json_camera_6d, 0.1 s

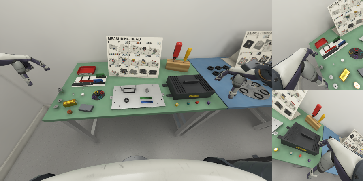R 426 -19 439, 0 65 76, 13 -75 65, 96, tips 15 -12 123, 23 106 124, 6 106 125, -10 40 66, -21 39 60. L -497 -78 463, 14 65 74, -2 75 -66, 96, tips 15 12 123, 23 -106 124, 6 -106 125, -10 -40 66, -21 -39 60. Base. Head -5 49. Camera 511, 0 -66 -76
{"right": {"position": [0.426, -0.019, 0.439], "rotation": [-0.992, -0.095, 0.085, 0.128, -0.751, 0.648], "gripper": 0.096, "thumb": [0.015, -0.012, 0.123], "index": [0.023, 0.106, 0.124], "middle": [0.006, 0.106, 0.125], "ring": [-0.010, 0.040, 0.066], "little": [-0.021, 0.039, 0.060]}, "left": {"position": [-0.497, -0.078, 0.463], "rotation": [0.989, -0.077, -0.125, -0.024, 0.753, -0.658], "gripper": 0.096, "thumb": [0.015, 0.012, 0.123], "index": [0.023, -0.106, 0.124], "middle": [0.006, -0.106, 0.125], "ring": [-0.010, -0.040, 0.066], "little": [-0.021, -0.039, 0.060]}, "base": [0.000, 0.000, 0.000], "head": [-0.080, 0.856]}

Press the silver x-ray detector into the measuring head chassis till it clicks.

{"right": {"position": [0.426, -0.018, 0.440], "rotation": [-0.992, -0.095, 0.085, 0.128, -0.751, 0.648], "gripper": 0.096, "thumb": [0.015, -0.012, 0.123], "index": [0.023, 0.106, 0.124], "middle": [0.006, 0.106, 0.125], "ring": [-0.010, 0.040, 0.066], "little": [-0.021, 0.039, 0.060]}, "left": {"position": [-0.503, -0.081, 0.488], "rotation": [0.991, -0.051, -0.123, -0.042, 0.758, -0.651], "gripper": 0.096, "thumb": [0.015, 0.012, 0.123], "index": [0.023, -0.106, 0.124], "middle": [0.006, -0.106, 0.125], "ring": [-0.010, -0.040, 0.066], "little": [-0.021, -0.039, 0.060]}, "base": [0.000, 0.000, 0.000], "head": [-0.080, 0.856]}
